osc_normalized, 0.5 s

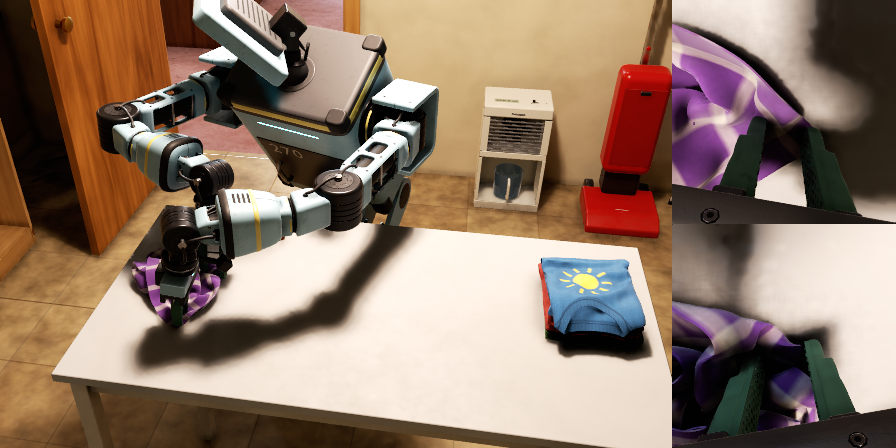R 517 19 837, 25 9 -97, -32 95 1, 32. L 659 43 835, 5 -13 -99, 91 41 -1, 27. Base. Camera 1467 884 1813, -71 -42 -56, -50 87 -1

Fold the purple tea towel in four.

[0.009, -0.038, -0.003, 0.000, -0.002, -0.002, 0.68, -0.031, -0.015, 0.000, 0.003, -0.008, 0.001, 0.66, 0.000, 0.000, 0.000]
